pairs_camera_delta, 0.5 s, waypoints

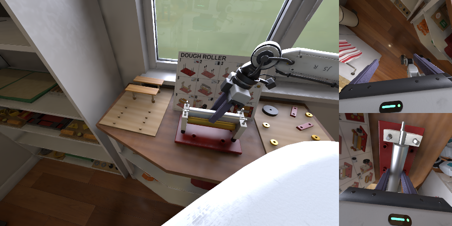R 175 10 527, -30 63 72, -21 69 -69, 39. L -439 211 212, 0 71 71, 80 -43 43, 128. Head -30 45. Camera 1363, 0 -71 -71

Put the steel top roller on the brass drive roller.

R: position x=+1 y=+3 z=+3 rotation rx=+0.1 ry=+0.0 rz=+0.1 grip=+40 | L: position x=+0 y=+0 z=+0 | head pan=+0.1 tilt=+0.0
